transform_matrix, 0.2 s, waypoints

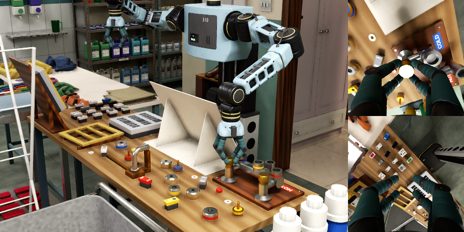R 321 -400 355, 0 0 -100, -71 71 0, 27, tips 19 -22 131, 19 22 131, -19 22 131, -19 -22 131. L 415 518 96, 0 0 -100, -89 47 0, 17, tips 19 17 131, 19 -16 131, -19 -13 131, -19 15 131. Base. Camera 1361 1524 684, -55 -77 -31, -81 58 -1
right matrix: -0.705 -0.709 -0.004 0.321 -0.709 0.705 0.002 -0.400 0.002 0.004 -1.000 0.355; gripper: 0.027; thumb: 0.019 -0.022 0.131; index: 0.019 0.022 0.131; middle: -0.019 0.022 0.131; ring: -0.019 -0.022 0.131
left matrix: -0.466 -0.885 0.002 0.415 -0.885 0.466 0.001 0.518 -0.002 -0.001 -1.000 0.096; gripper: 0.017; thumb: 0.019 0.017 0.131; index: 0.019 -0.016 0.131; middle: -0.019 -0.013 0.131; ring: -0.019 0.015 0.131
base: 0.000 0.000 0.000

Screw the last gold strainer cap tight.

right matrix: -0.705 -0.709 -0.004 0.321 -0.709 0.705 0.002 -0.400 0.001 0.004 -1.000 0.355
left matrix: -0.467 -0.884 0.002 0.415 -0.884 0.467 0.001 0.518 -0.002 -0.001 -1.000 0.096; gripper: 0.000; thumb: 0.019 0.005 0.127; index: 0.019 0.000 0.124; middle: -0.019 0.001 0.124; ring: -0.019 -0.002 0.124
